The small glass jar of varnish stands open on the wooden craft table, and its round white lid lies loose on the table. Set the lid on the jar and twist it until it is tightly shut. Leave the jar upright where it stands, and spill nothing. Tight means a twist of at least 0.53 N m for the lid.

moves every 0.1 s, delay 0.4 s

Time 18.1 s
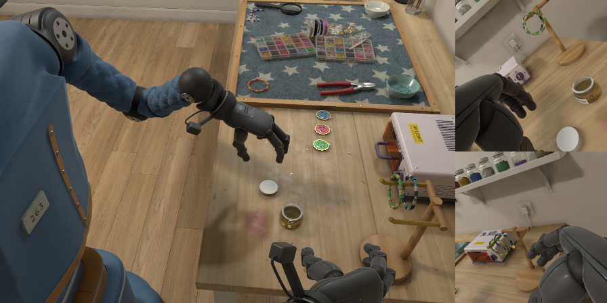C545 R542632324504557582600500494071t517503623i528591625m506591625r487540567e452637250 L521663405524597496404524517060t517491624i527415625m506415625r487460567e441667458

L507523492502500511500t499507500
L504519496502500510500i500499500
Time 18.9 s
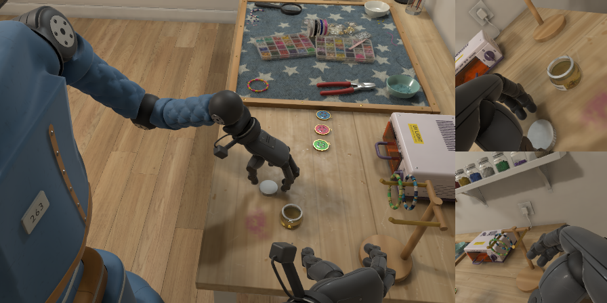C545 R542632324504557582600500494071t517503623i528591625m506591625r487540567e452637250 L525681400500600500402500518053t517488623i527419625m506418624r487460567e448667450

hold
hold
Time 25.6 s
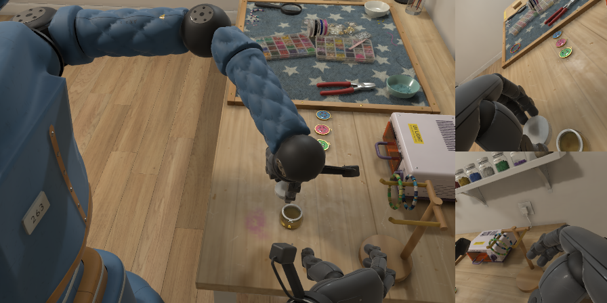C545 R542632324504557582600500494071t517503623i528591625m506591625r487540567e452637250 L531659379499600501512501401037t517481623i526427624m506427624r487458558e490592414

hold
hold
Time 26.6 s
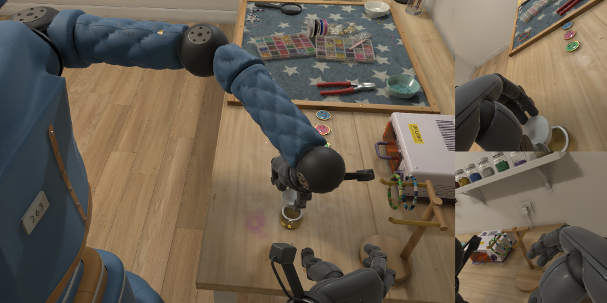C545 R542632324504557582600500494071t517503623i528591625m506591625r487540567e452637250 L535664377500600500524500403037t517481623i526427624m506427624r487458558e490598407

L499505501e499510497
L499504501e499508496
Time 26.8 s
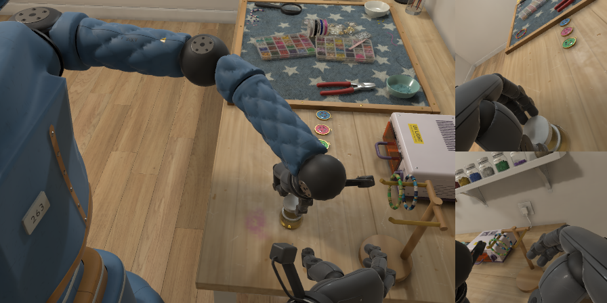C545 R542632324504557582600500494071t517503623i528591625m506591625r487540567e452637250 L536668377500600501524500403037t517481623i526427624m506427624r487458558e490602407

L498503501e499506496
L498503501t502494499
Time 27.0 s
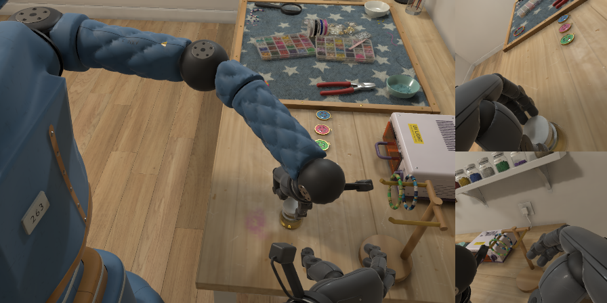C545 R542632324504557582600500494071t517503623i528591625m506591625r487540567e452637250 L535671377500600500524500403037t517481623i526427624m506427624r487458558e489605407

L498503501
hold
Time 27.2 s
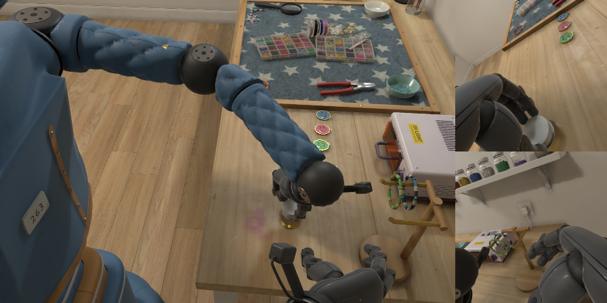C545 R542632324504557582600500494071t517503623i528591625m506591625r487540567e452637250 L536672377500600500524500403038t516481623i526427625m506427624r487458558e489607407

hold
hold
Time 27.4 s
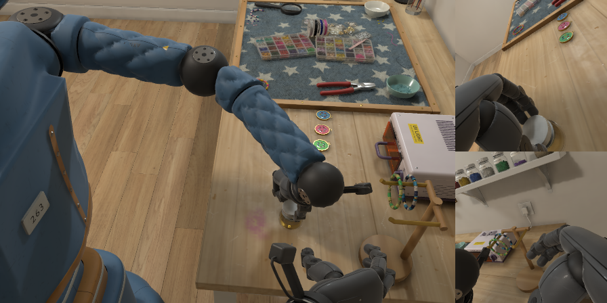C545 R542632324504557582600500494071t517503623i528591625m506591625r487540567e452637250 L536672377500600500524500403038t515481623i526427625m506427624r487458558e489607407

hold
hold
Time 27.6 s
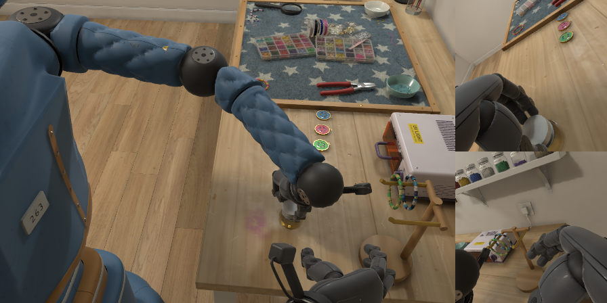C545 R542632324504557582600500494071t517503623i528591625m506591625r487540567e452637250 L535672377500600500524500403038t516481623i526427625m506428624r487458558e489608407

hold
hold
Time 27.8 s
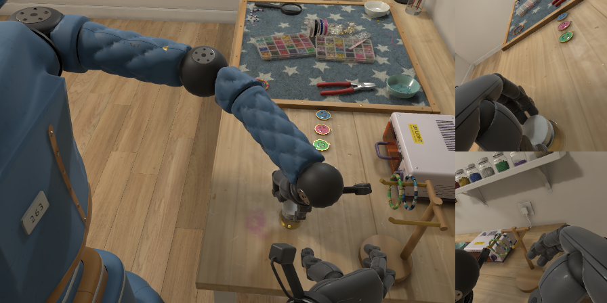C545 R542632324504557582600500494071t517503623i528591625m506591625r487540567e452637250 L535673377500600500524500403038t516481623i526427625m506428624r487458558e489608407

hold
hold
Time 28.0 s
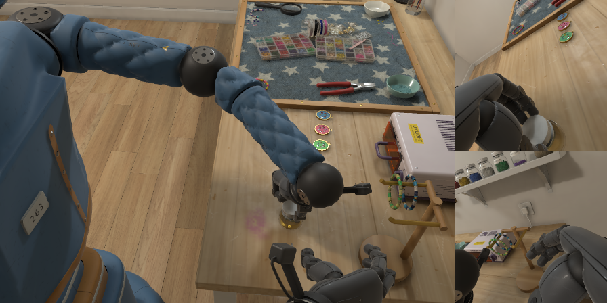C545 R542632324504557582600500494071t517503623i528591625m506591625r487540567e452637250 L535673377500600500524500403038t516481623i526427625m506428624r487458558e489608407

L498505501500503500500t502490499i500505499m500504499
L498507501500507500500t503480497i499510499m500509498r500501501
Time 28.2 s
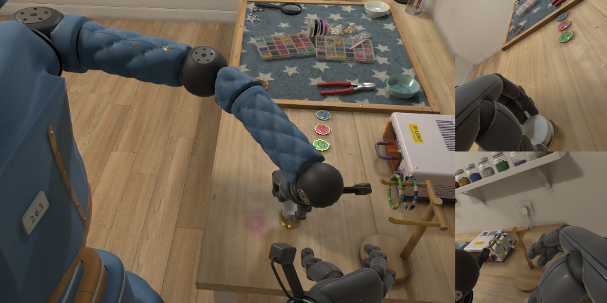C545 R542632324504557582600500494071t517503623i528591625m506591625r487540567e452637250 L535673377500600500524500403038t516481623i526427625m506428624r487458558e489608407

L498506501500513500500t504469492i499515497m500514496
L499505501499521500500t503468491i499516496m500514496r500500499
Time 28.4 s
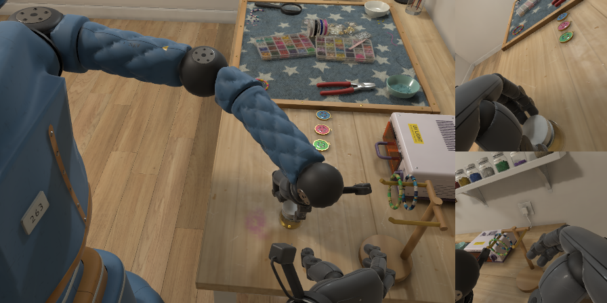C545 R542632324504557582600500494071t517503623i528591625m506591625r487540567e452637250 L535673377500600500524500403038t516481623i526427625m506428624r487458558e489608407

L499505502499532500500t503468490i499517495m500515495r500499498
L499505502500541500500i499517496
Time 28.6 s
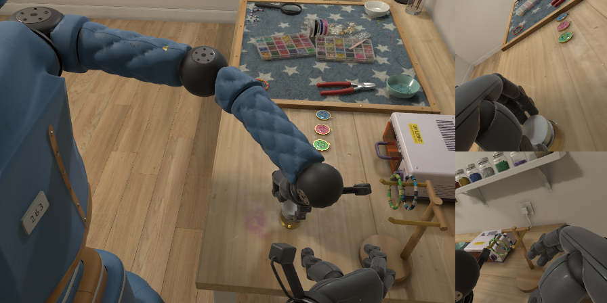C545 R542632324504557582600500494071t517503623i528591625m506591625r487540567e452637250 L535673377500600500522500403037t516481623i526427624m506428624r487458558e489608407

L498505502500545500500i499516496e503487529
L498505502500546501500e501485531
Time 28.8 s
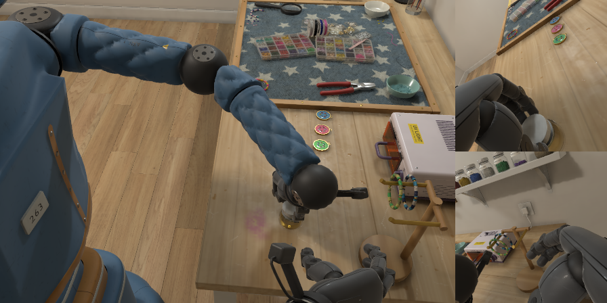C545 R541632324504557582600500494071t517503623i528591625m506591625r487540567e452637250 L535673377500600500514500401035t517480623i526427625m506428623r487458559e490607409

L499505502500546501500e500488531
L498505502500546501500e498491534
